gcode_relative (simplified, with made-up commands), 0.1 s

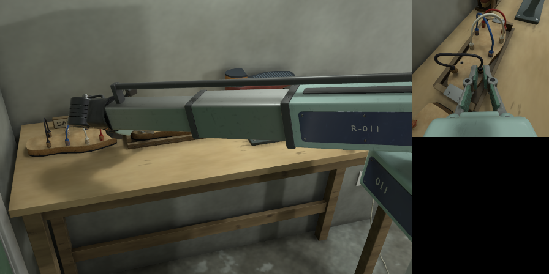R 500 -619 51, -74 -39 -55, -47 88 0, 11. Camera 622 396 713, -23 -79 -57, -96 27 2

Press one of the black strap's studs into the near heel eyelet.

G91 G1 X0.6 Y0.7 Z3.0 A0.0 B0.0 C0.0 S22.9
